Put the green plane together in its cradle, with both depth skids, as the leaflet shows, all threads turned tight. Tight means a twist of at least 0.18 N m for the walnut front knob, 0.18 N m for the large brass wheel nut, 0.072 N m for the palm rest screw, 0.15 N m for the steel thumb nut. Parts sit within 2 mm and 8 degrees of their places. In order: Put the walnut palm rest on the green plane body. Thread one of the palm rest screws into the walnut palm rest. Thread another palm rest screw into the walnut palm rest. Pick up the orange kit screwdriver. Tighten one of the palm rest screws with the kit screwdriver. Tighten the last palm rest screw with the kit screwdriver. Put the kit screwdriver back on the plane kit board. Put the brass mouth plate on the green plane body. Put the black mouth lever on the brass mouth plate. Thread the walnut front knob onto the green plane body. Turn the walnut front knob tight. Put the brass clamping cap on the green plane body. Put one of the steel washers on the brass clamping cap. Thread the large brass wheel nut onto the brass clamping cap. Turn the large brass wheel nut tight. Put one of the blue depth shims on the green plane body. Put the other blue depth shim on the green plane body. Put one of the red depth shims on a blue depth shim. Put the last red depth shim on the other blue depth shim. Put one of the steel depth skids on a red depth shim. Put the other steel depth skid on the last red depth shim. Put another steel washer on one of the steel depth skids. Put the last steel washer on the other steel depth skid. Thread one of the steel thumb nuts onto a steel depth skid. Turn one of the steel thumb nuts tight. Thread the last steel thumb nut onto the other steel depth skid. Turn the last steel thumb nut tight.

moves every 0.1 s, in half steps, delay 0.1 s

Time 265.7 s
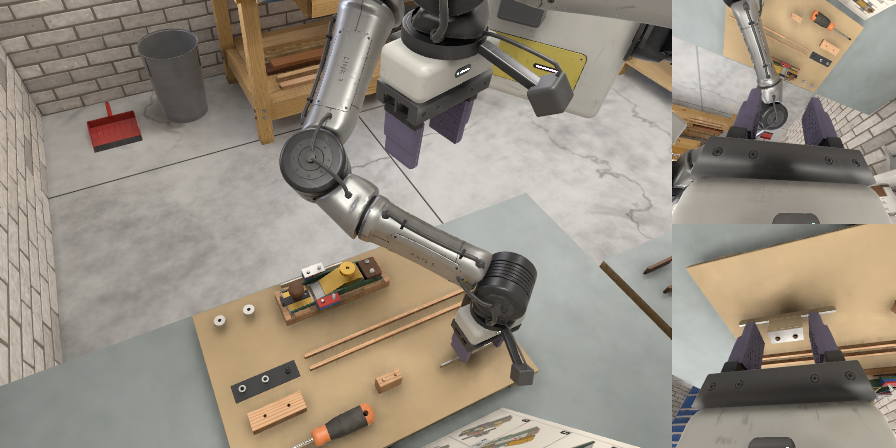C549 R562685345500600500409500459056e495623389 L525576347500600500421500439052e602531321

hold
R500500500500500500494
hold
hold
hold
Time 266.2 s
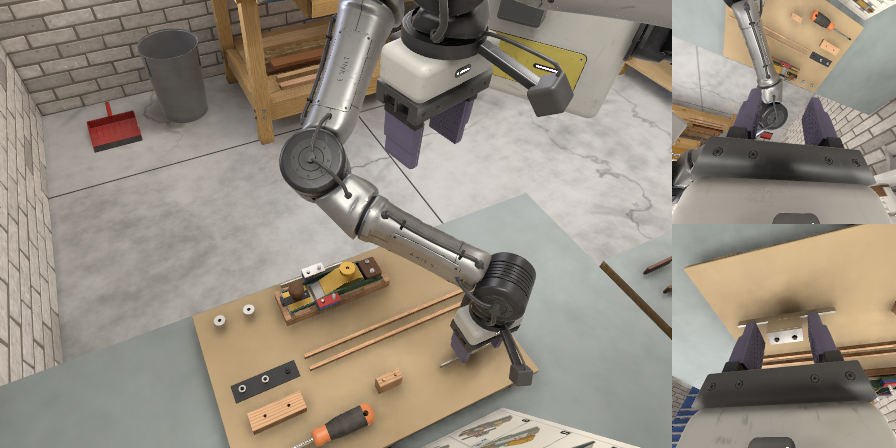C549 R562685345500600500409500459050e495623389 L525576347500600500421500439052e602531321

R500498500500500500494
hold
R500500500500500500494
hold
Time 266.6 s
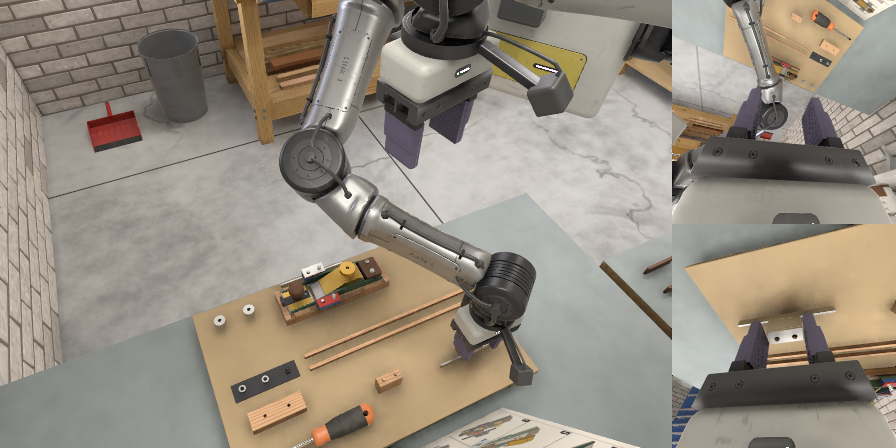C549 R562685345500600500409500459042e495623389 L525576347500600500421500439052e602531321

R500500500500500500494
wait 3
R500484500
R500468500
R500460498
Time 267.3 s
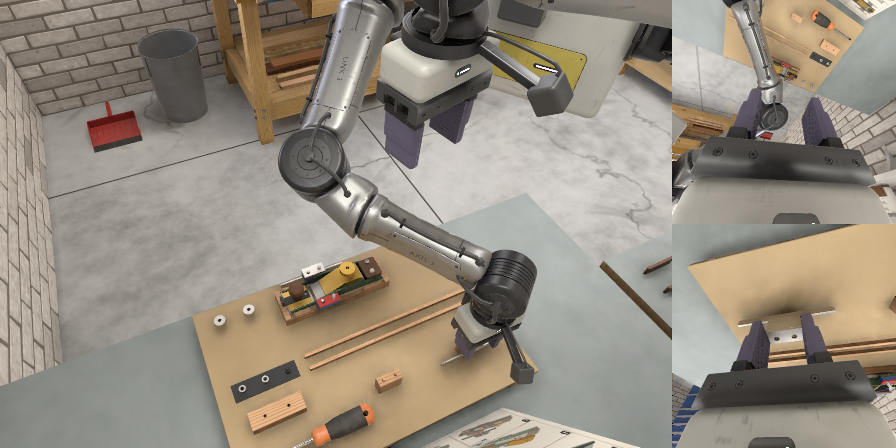C549 R562681345500600500409500459041e494622389 L525576347500600500421500439052e602531321

R496460500
R467468510e462480505
R432478519e434480521
R402488529e413484540
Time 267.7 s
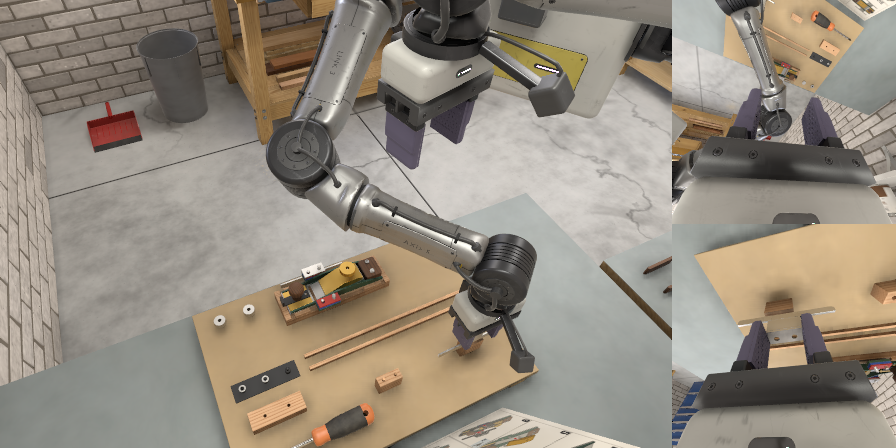C549 R552675348500600500409500459041e486618390 L525576347500600500421500439052e602531321

R387494534e404484555
R381500533e405482563
R381502533e411480568
R381502535e416480572
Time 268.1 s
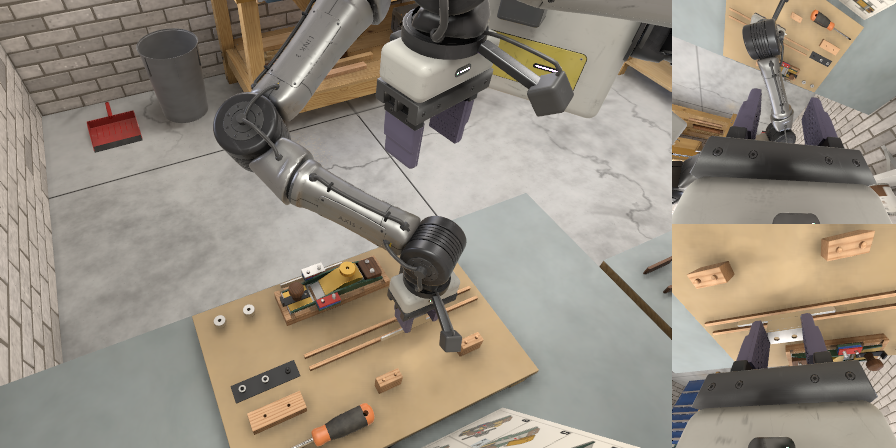C549 R527675355500600500409500459041e466614403 L525576347500600500421500439052e602531321

R383502535e424478575
R391506530e436480571
R406514527e451484563
R434522519
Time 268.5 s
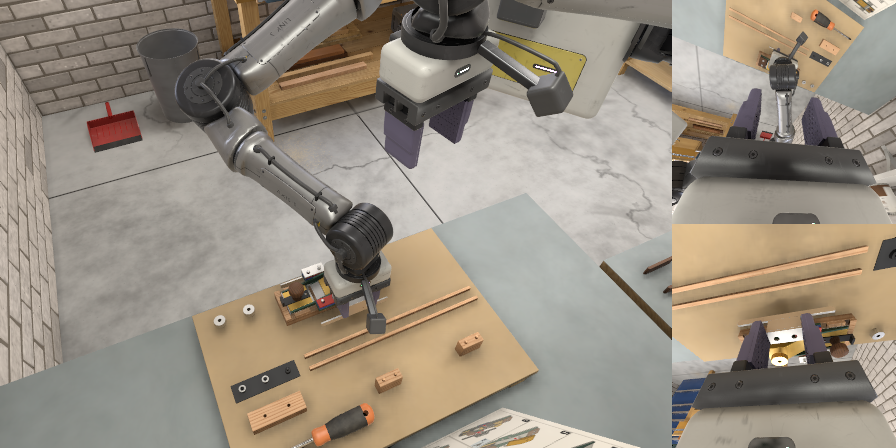C549 R506676361500600500409500459041e452610419 L524576347500600500421500439052e602531321

R459526511
R482518505
hold
hold
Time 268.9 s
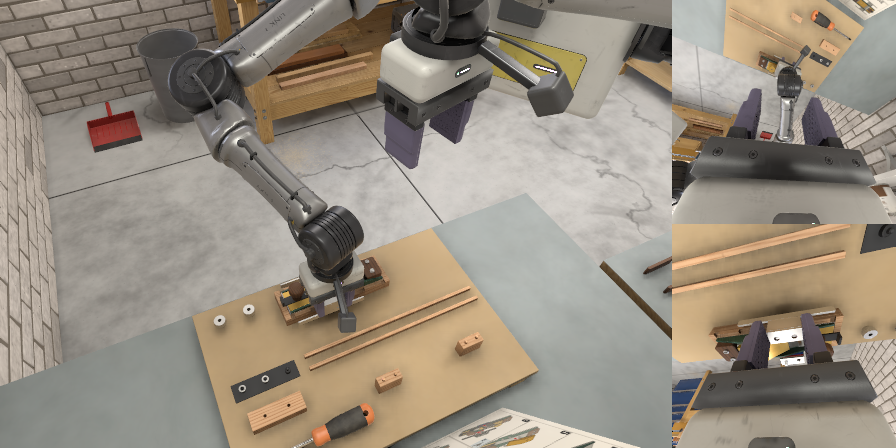C549 R501680363500600500409500459041e450611423 L525576347500600500421500439052e602531321

hold
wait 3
R500500504
R497502510
R497512508
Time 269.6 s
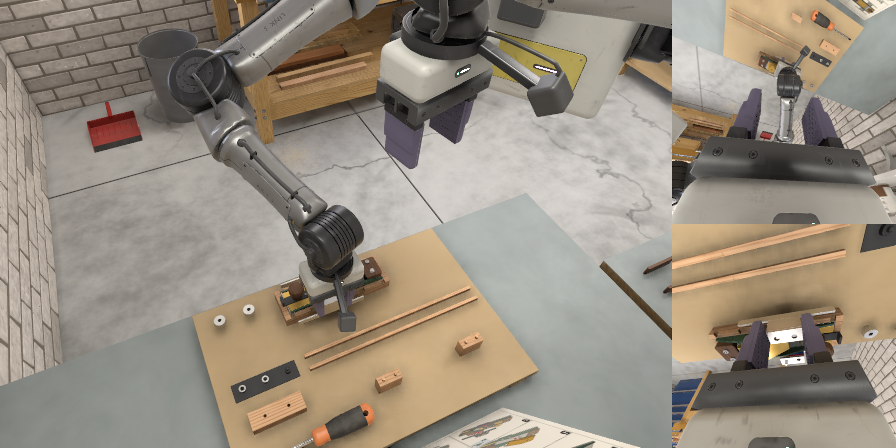C549 R501680364500600500409500459041e450611423 L525576347500600500421500439052e602531321

R500518504
R502516500
R500510500
hold
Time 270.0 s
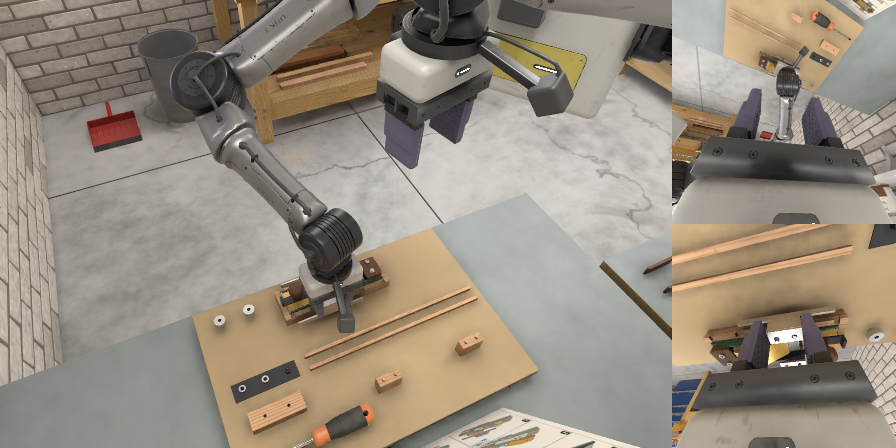C549 R501683364500600500409500459041e450612424 L525576347500600500421500439052e602531321

hold
hold
R500500500502500500510
R500500500502500500507
hold
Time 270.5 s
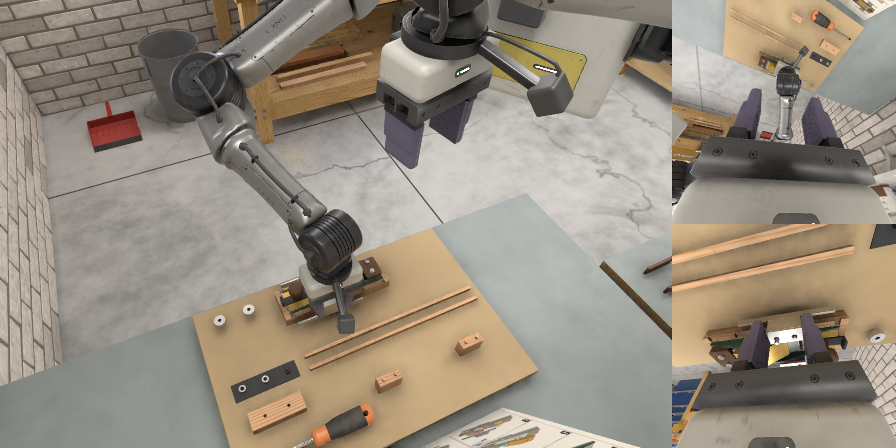C549 R501683364500600501409500459041e450612423 L525576347500600500421500439052e602531321

hold
hold
hold
R500496500
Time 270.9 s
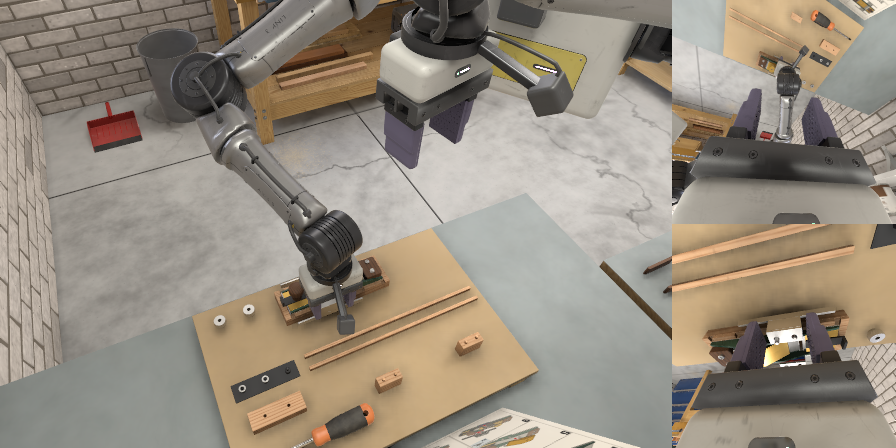C549 R501683364500600501409500459048e450612423 L525576347500600500421500439052e602531321

R500492500
R500484500
R500476500
R487476485500506500494
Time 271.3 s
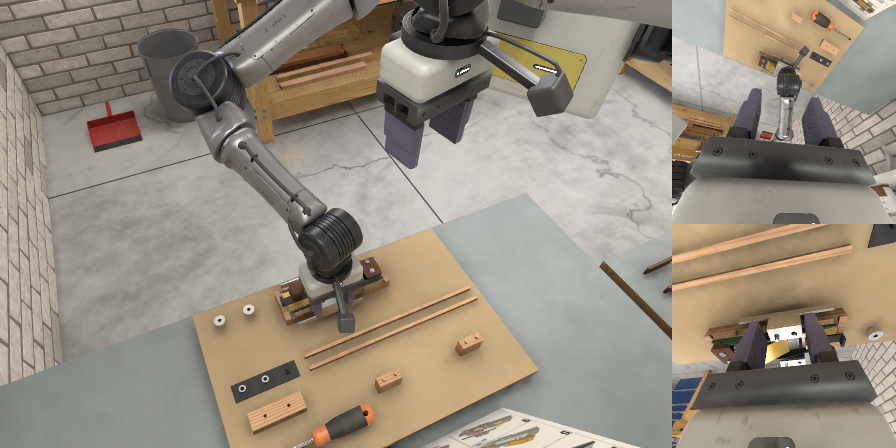C549 R501680364500600501409500459048e450611423 L525576347500600500421500439052e602531321

R463488459500514500500
R441502431500524500494
R424516414498536500500e516498469
R419526410498546500494
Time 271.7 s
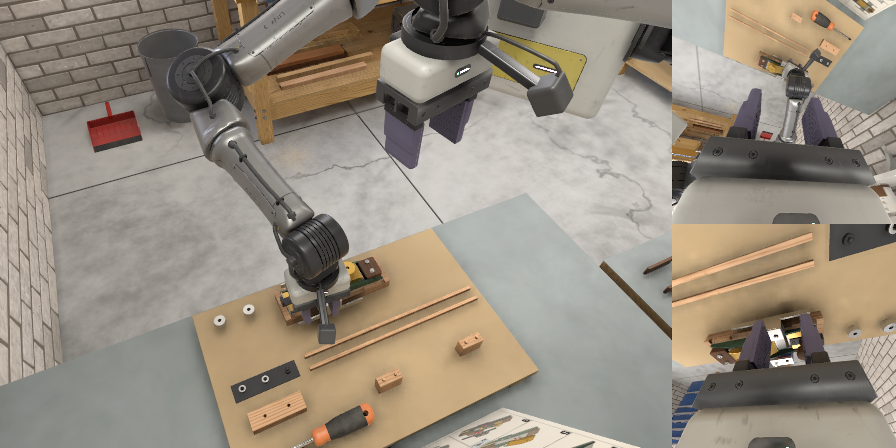C549 R489680351500600501403501476036e451610419 L525576347500600500421500439052e602531321

R420530412500550500500
R435530427500542500496
R454528448498530502500
R472522472498518502500
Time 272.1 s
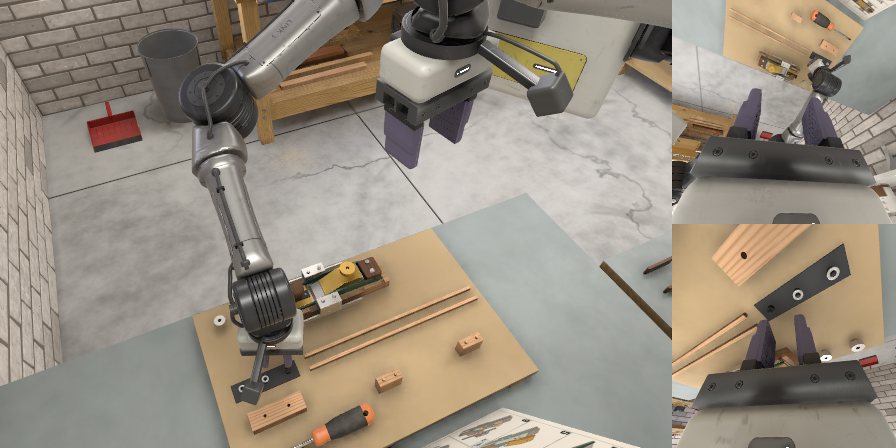C549 R476685336501600501400501504026e459613411 L525576347500600500421500439052e602531321

R491512489
R498504498500502500500
hold
hold
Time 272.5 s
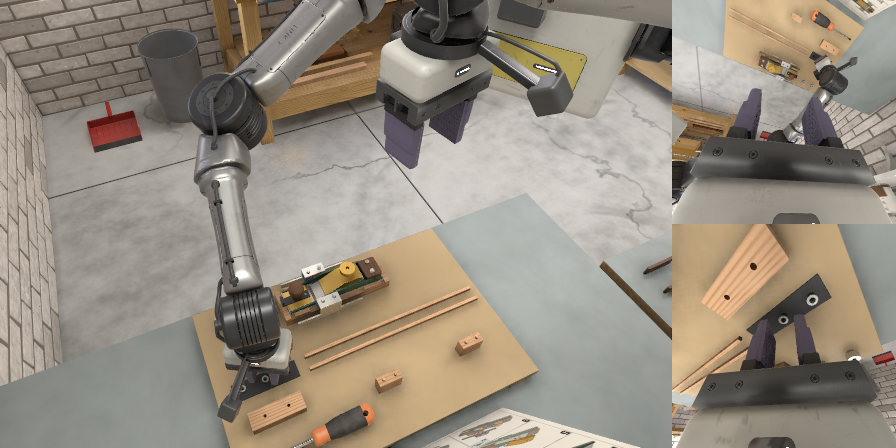C549 R473688334501600500400501510026e460613409 L525576347500600500421500439052e602531321

R502500500
hold
hold
hold
R500508500
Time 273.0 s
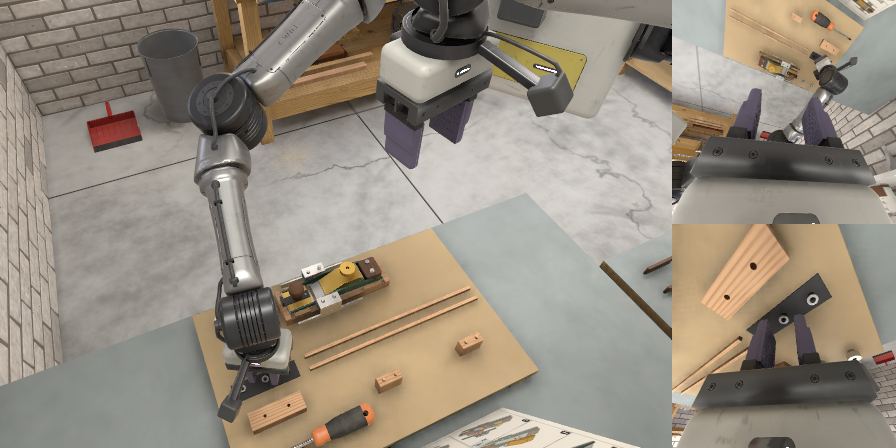C549 R474688334501600500400500510026e460613409 L525576347500600500421500439052e602531321

R500516498
R500518498500502502500
R500514500
hold
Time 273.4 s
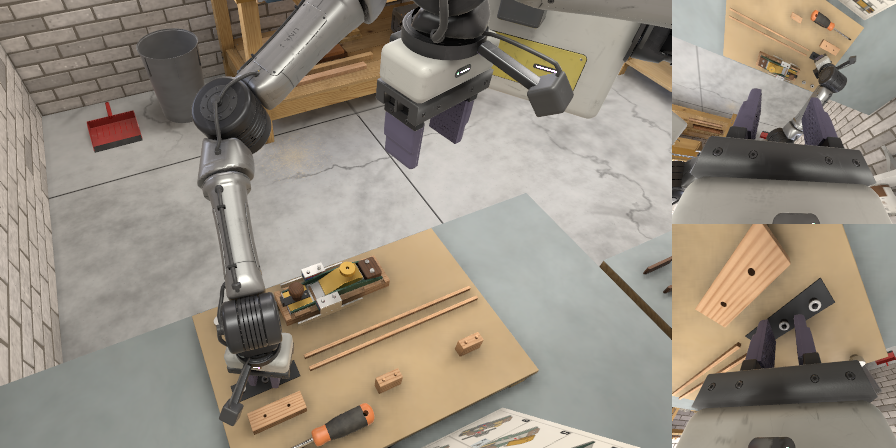C549 R474691334500600500401500511026e461615409 L525576347500600500421500439052e602531321

R498502500
R498500500498500500497
R500500500
hold
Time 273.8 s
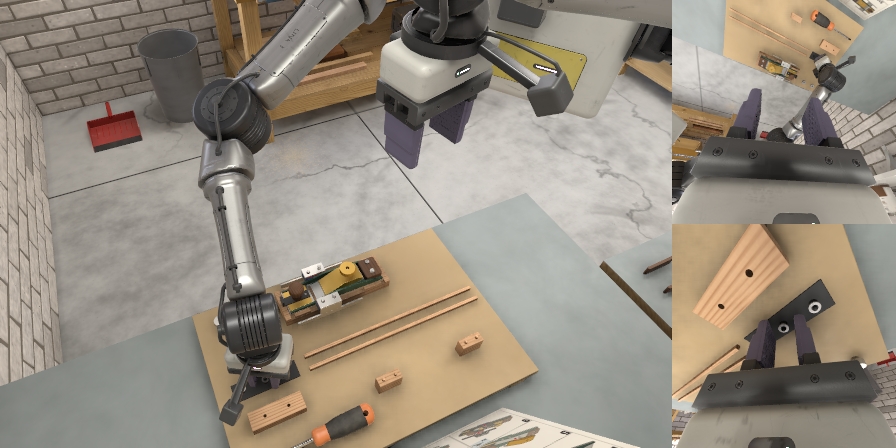C549 R473691334500600500401500511026e461615409 L525576347500600500421500439052e602531321

R500500500500500500497
R500500498500500500497
hold
R500500500500500500497
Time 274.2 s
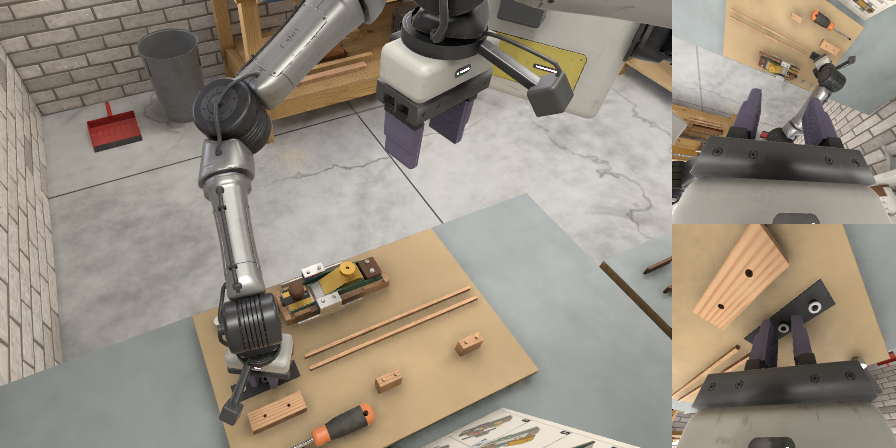C549 R474691334500600500401500511017e461615409 L525576347500600500421500439052e602531321

hold
R500500500500500500497
hold
R500500500500500500497
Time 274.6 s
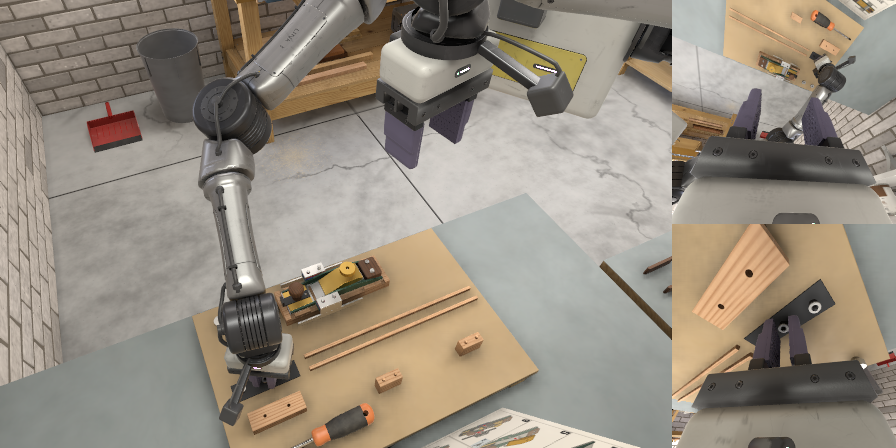C549 R474691334500600500401500511011e461615409 L525576347500600500421500439052e602531321

hold
R500500500500500500497
hold
hold
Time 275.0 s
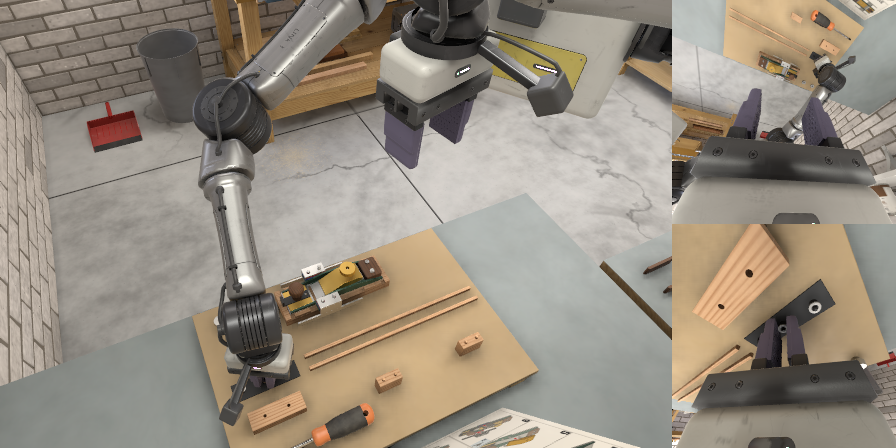C549 R474691334500600500401500511011e461615409 L525576347500600500421500439052e602531321

hold
hold
R500492500
R500482502500498500500
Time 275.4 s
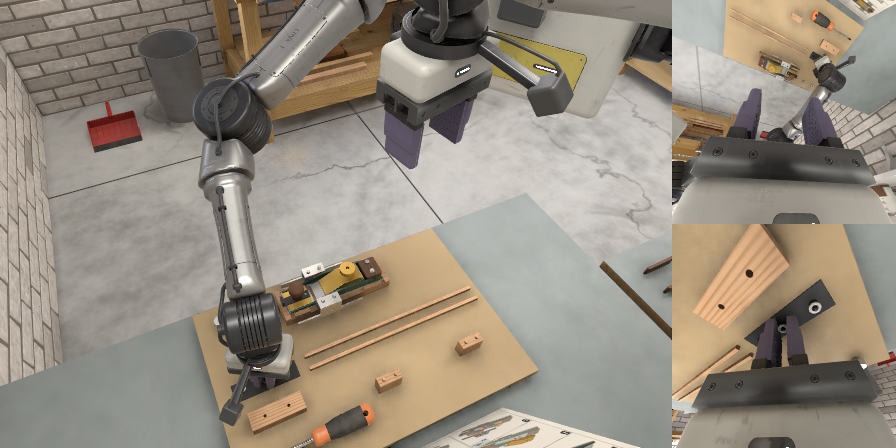C549 R474690334500600499401500510010e461615409 L525576347500600500421500439052e602531321

R503462510500494500500e477476510
R508446523500490500500e466470520
R522442554502482500500e453468545
R536448587502476500500e445472564
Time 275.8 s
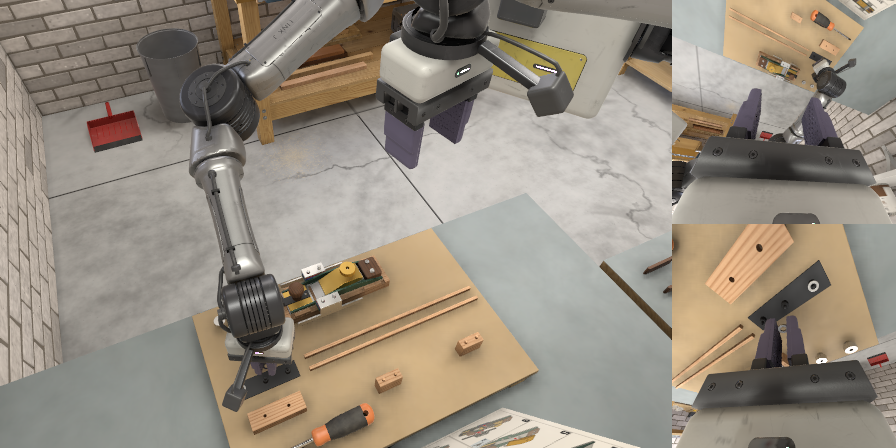C549 R477679342499600500400499500010e454609415 L524576347500600500421500439052e602531321

R544466610500472498500e448480574
R547480616500470498500
R549488616502470500500
R550492614502472500500
